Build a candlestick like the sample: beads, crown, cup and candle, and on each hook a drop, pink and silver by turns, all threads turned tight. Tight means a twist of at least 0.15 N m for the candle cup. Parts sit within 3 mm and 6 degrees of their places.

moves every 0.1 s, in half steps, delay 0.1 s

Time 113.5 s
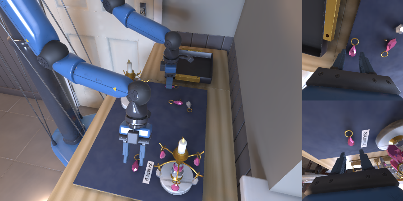C545 R487651329491587451598500482042e421589392 L523660436500600500491500400042e461576480

L500518500500500500460
L500508500500500500460
L498502501500500500460
hold
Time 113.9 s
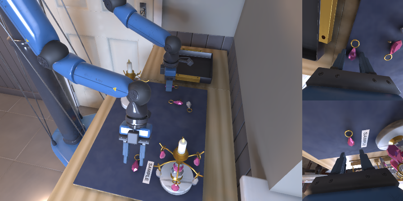C545 R487651329491587451598500482042e421589392 L523663436499600500491500400032e462575479

L500500500500500500468
L500500500
L500496500
L500474500
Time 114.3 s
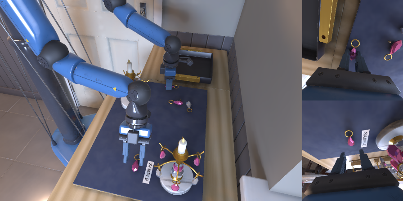C545 R487651329491587451598500482042e421589392 L523663436499600500491500400021e462576479

L496452501498496501500
L476454506490482508500
L456470509480464513500
L455486507471440507500
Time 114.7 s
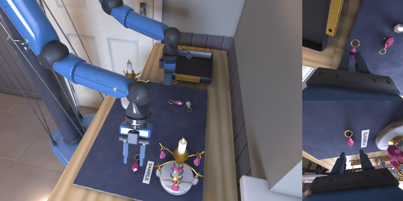C545 R487651328491587451598500482042e421588392 L520655437496600494501494400021e458579483

L462492503469418498500
L467494502469410500500
L469492500464408503500
L469492498461410508500
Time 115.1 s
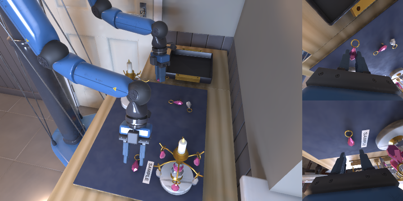C545 R487651329491587451598500482042e421588392 L511652438509595469564471429021e438590498

L469492500458414512500
L469490500454416517500
L469490500449420522500
L469490500445424527500
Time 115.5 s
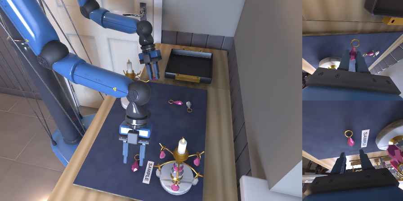C545 R487651329491587451598500482042e421588392 L504650437525582448594467493021e421593508

L468488502442428530500
L467488502440432534500
L467488502439436538500
L468486502436442541500
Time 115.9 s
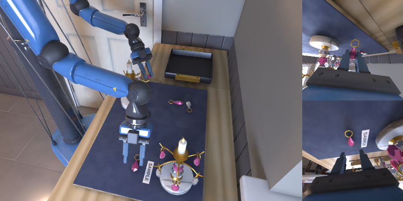C545 R487651329491587451598500482042e421589392 L497648438538562432586502550021e407593516

L468486502433448544500
L470488503435456543500
L470488503437464542500
L470488503437470544500
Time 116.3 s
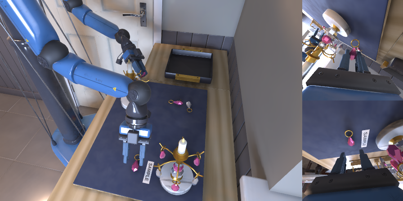C545 R487651329491587451598500482042e421589392 L490645438547540421556555562021e399591521

L473486501436472547500
L471486499437476552500
L469488498435480558500
L470488496435484566500
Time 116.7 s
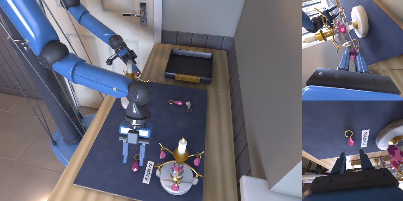C545 R487651329491587451598500482042e421589392 L484643438551520416516593532021e396590524

L473486491438488571500
L474488489440490573500
L472490487443492576500
L473490485448496580500
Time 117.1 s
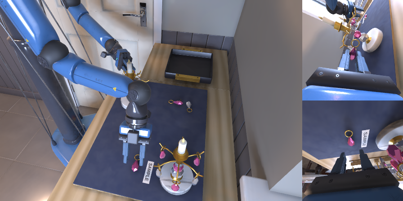C545 R487651329491587451598500482042e421589392 L478640436550509414461591487021e396589527

L473492483452498582500
L473492483451498584500
L475492483453498585500
L477494484457498580500
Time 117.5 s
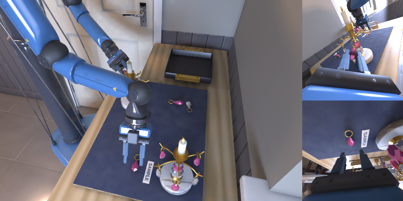C545 R487651329491587451598500482042e421589392 L472639432546508412418540460021e397589530

L481494487464500567500
L486496490475500547500
L493498494490500524500
hold
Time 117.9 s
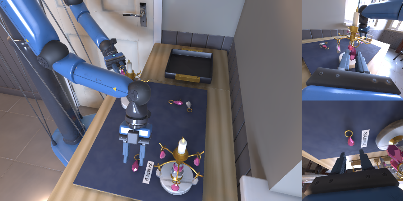C545 R487651329491587451598500482042e421589392 L469638430544507411410500456021e398589531

hold
L506504493
L510512486499498498500
L511516482
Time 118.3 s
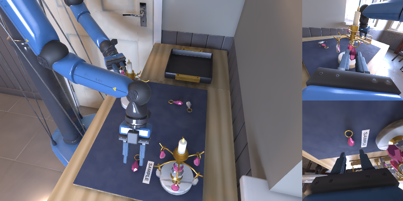C545 R487651329491587451598500482042e421589392 L470639429545507411411500455021e400590530

L511516482500500500500
L510514484
L507512487
L502510492
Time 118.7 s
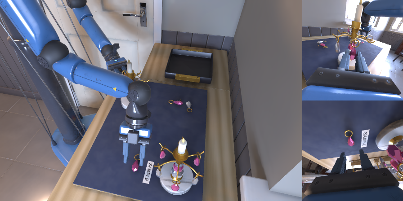C545 R487651329491587451598500482042e421589392 L472642425545506411411500455021e404591526

L502508494
hold
L501502498500500500517
hold
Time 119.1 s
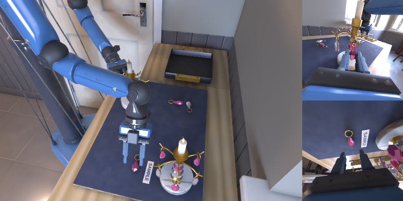C545 R487651329491587451598500482042e421589392 L473644424545507411411500455021e405591525

hold
hold
hold
hold
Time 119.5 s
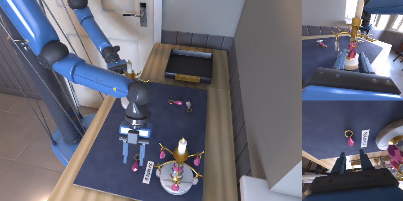C545 R487651329491587451598500482042e421589392 L473644424545507411411500455038e405591525

hold
hold
hold
hold
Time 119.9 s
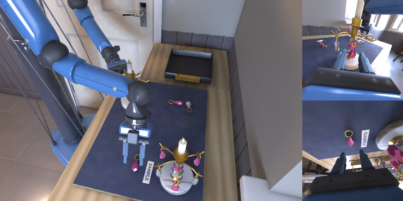C545 R487651329491587451598500482042e421589392 L473644424545507411411500455038e405591525

L491498518
L483496535
L482496539
L483496533
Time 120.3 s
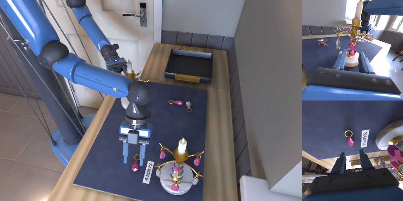C545 R487651329491587451598500482042e421589392 L470643430545507411411500455038e401590528

L491498518
L497500505
hold
hold
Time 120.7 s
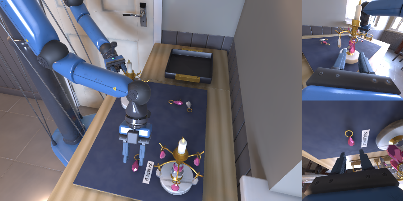C545 R487651329491587451598500482042e421589392 L468643433545507411411500455038e399589530

R500516500500502500500
R498532499
R498538499500502500500
R500536500
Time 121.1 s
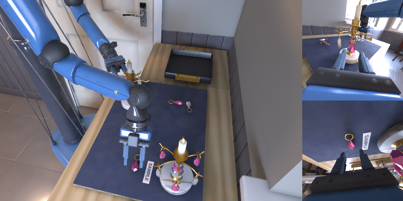C545 R486655328491587451598500481042e421588392 L468643433545507411411500455038e399589530

R500528500
R499520502500500500460
R499510502500500500460
R500502500500500500460
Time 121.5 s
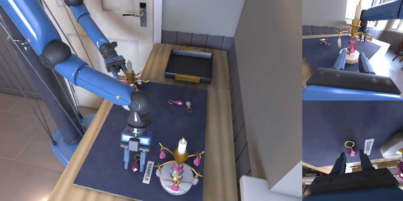C545 R486661329490587451598500480040e423587391 L468643432545507411411500455038e399589530

R500498500500500500460
hold
R500500500
R500496500
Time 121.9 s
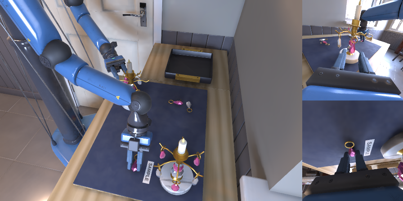C545 R486661329490587451598500480022e423587391 L468643432545507411411500455038e399589530

R500474500
R499454504502500499500
R492458525515502491500
R485472548529506485500
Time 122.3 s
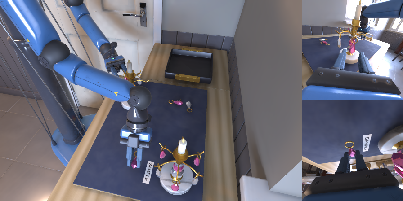C545 R486654331493589455598498480022e420589392 L469643432545507411411500455038e399589530

R483484558536506480500
R484490560539506479500
R484492562540506480500
R484492560540506481500
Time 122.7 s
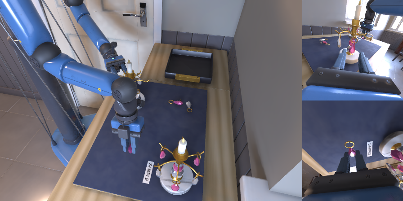C545 R482651344506598482596490474022e410591395 L468643432545506411411500455038e399589530

R484492560541508484500
R484492562541508484500
R484490562540506481500
R484488560539506483500
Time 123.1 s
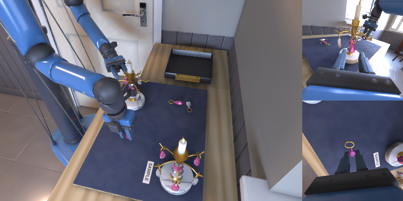C545 R479649357518598512593487465022e404593398 L468643432545507411411500455038e399589530

R484488560541506484500
R484488560541506484500
R482486559541506486500
R485484558543506486500
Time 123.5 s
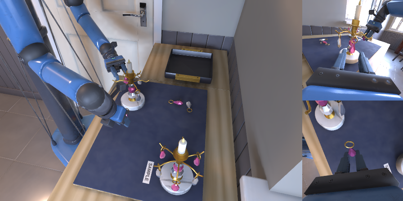C545 R475646370531587539589488457022e398593401 L468643432545507411411500455038e399589530

R482484559543504486500
R482484559543504486500
R482484559542504488500
R483482556540504488500
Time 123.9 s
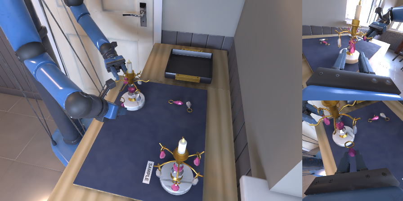C545 R471643384540566563587495451022e394593405 L468643432545507411411500455038e399589530

R485484548534502490500
R489488534527502493500
R493494519516500496500
hold
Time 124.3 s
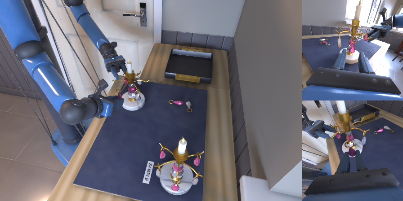C545 R469640391544550574586500449022e392593407 L468643433545507411411500455038e399589530

hold
hold
hold
R502506509
R504514518
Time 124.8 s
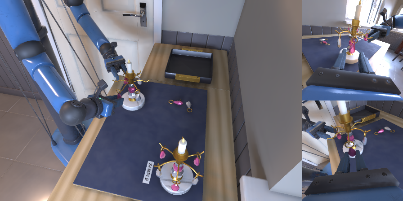C545 R469640392544550574586500449022e392593407 L468643432545507411411500455038e399589530

R507516520
R510516519
R509514515
R507512512
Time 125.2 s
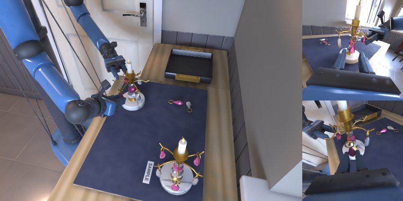C545 R471644396544550574586500449022e392593408 L468643433545507411411500455038e399589530

R504510507
R503508505
hold
R502502501500500500517
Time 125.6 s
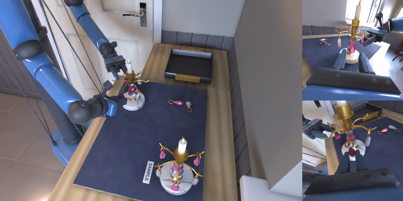C545 R472646397544550574586500449022e391593408 L468643432545507411411500455038e399589530

R500500500
hold
hold
hold
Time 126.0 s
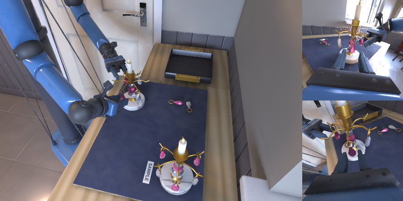C545 R472646397544550574586500449039e392593408 L468643432545507411411500455038e399589530

hold
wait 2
R493490488 L525494507516502477504
R484478473 L553488512533504453500
R481460468 L571484514545504437500
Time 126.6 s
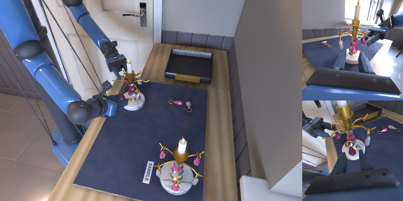C545 R470644396544550574586500449039e392593408 L472642433545509411411514457038e398589529

R485444471 L580482510554508429500
R490430483 L585480499560512429500
R497428495 L584478489565514432500
R499444502 L574476476563516440500
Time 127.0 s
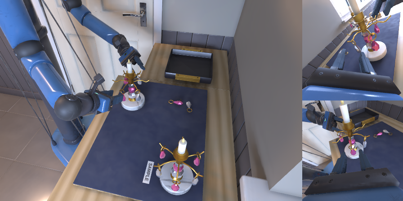C545 R468630390544550574586500449039e391593409 L492638434546525415436575487042e401591520

R501464504 L566476470559518449500
R499476502 L563476465558522451500
R500488500 L566474459563528450500
L573472457567532449500
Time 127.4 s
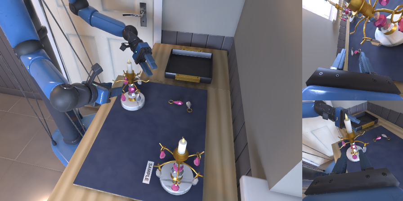C545 R468624391544550574586500449039e391593409 L506632426545544422471590534042e413593513

L576470456569538448500
L576472456572544446500
L569472456569548448500
L563472458565552449500
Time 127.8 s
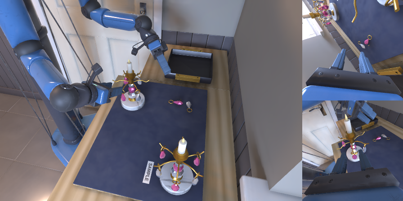C545 R468624391544550574586500449039e391593409 L521626417544561435515567573042e427593504

L552474458563556448500
L546478460558554451500
L536482466549546461500
L527486474536536472500
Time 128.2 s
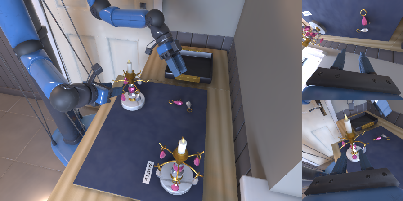C545 R468624391544550574586500449039e391593409 L533621408546573449566511574042e445586488

L514492485518520486500
L503496497505506495500
L499498502
hold
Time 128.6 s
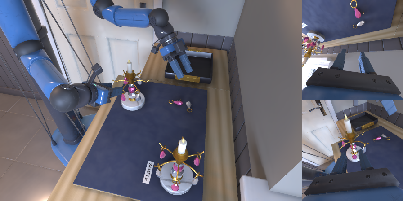C545 R468624391544550574586500449039e391593409 L535620406546574451573500568042e447585485

hold
hold
R500504500 L500504500
R500514500e500516500 L500514500e500514500
R500528500e500532500 L500528500e501532498
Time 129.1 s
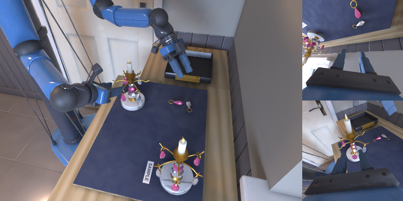C545 R468625391544550574586500449039e391594409 L535621406546574451573500568042e447586486

R500542500e500542500 L500542500e500542500
R500550500e500542500 L500550500e500542500
R500550500e500542500 L500550500e500542500
R500546500e500542500 L500544500e500542500
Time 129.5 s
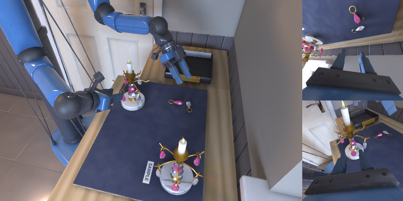C545 R468635391544550574586500449039e391604409 L535631406546574451573500568042e447595486

R500540500e500542500 L500540500e500540500
R498538501e499540502 L498538499e500540500
R498538501e499540502 L498538499e500540500
R500538500e500540500 L500540500e500540500
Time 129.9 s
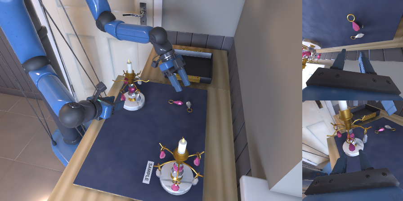C545 R468644391544550574586500449039e391612409 L535640406546574451573500568042e447604486

R500538500e500540500 L500540500e500540500
R500538500e500540500 L500536500e500540500
R500532500e500540500 L500530500e502540501
R500518500e500532500 L499518502e502532499
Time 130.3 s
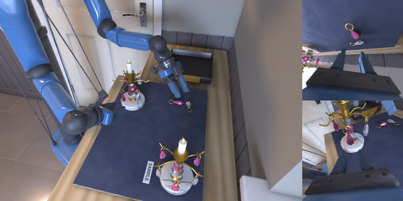C545 R468653391544550574586500449039e391621409 L535648406546574451573500568042e447613486

hold
hold
L500500500
hold
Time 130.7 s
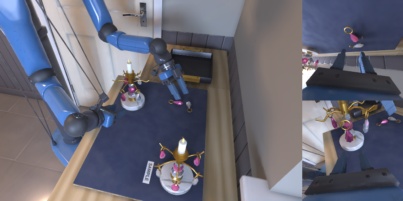C545 R468654391544550574586500449039e391623409 L535650406546574451573500569042e447615486

hold
L500518500500502500500
L501534498500504500500
L500540500499504502500
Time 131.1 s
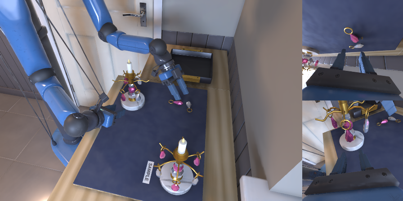C545 R468654391544550574586500449039e391623409 L535652406546574451574500568042e447615486

L500536500499504502500
L498530499
L498522499500502500460
L498512499502500501460
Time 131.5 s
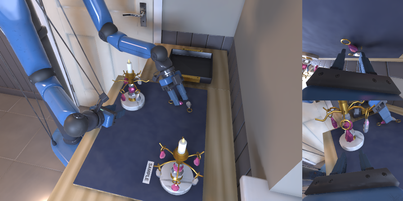C545 R468654391544550574586500449039e391623409 L535660406544574449575501566042e448615486

L500502500501500498460
L500498500500500500461
hold
L500500500500500500500
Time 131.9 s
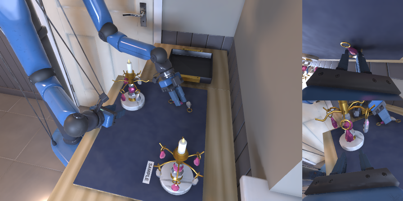C545 R468654391544550574586500449039e391623409 L535660406544575450575501566024e448615486

L500496500
L498476499
L496456499501500504500
L485458502501498521500
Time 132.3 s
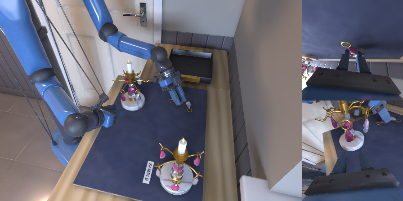C545 R468654391544550574586500449039e391623409 L535657406543575450575501566024e448615486

L474468504498498539500
L468482504498498547500
L466488504500498549500
L464492505501496550500
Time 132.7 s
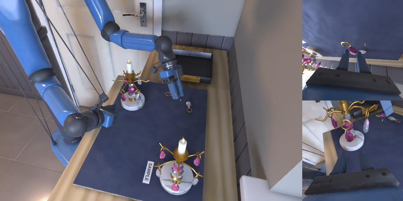C545 R468654391544550574586500449039e391623409 L530651406526582449572519567024e452612484

L466492505501496550500
L466490505503496550500
L466488504504496549500
L466488504504496547500
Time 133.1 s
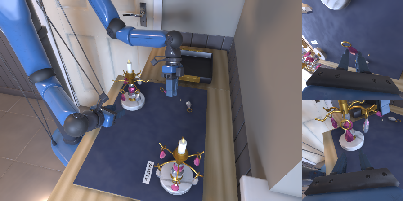C545 R468654391544550574586500449039e391623409 L522649407491587451556545570024e462606480

L466488505506498547500
L466486505508498550500
L466484505508496550500
L466484505508498548500
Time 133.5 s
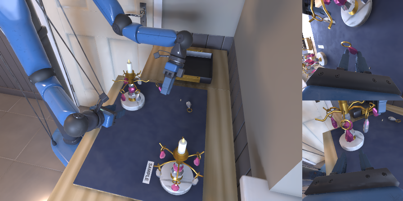C545 R468654391544550574586500449039e391623409 L514646408461580454534558573024e470599477

L466484505509498546500
L467484506511498546500
L469484506511500546500
L474486504509500537500
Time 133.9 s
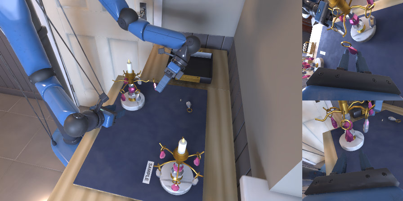C545 R468654391544550574586500449039e391623409 L507643409436564459511561578024e478589474

L481490503507500527500
L489494503504500516500
hold
hold
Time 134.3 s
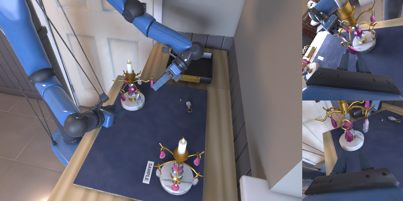C545 R468654391544550574586500449039e391623409 L503641410425554461501559581024e482583471

hold
L493508496
L485514494
L481516495
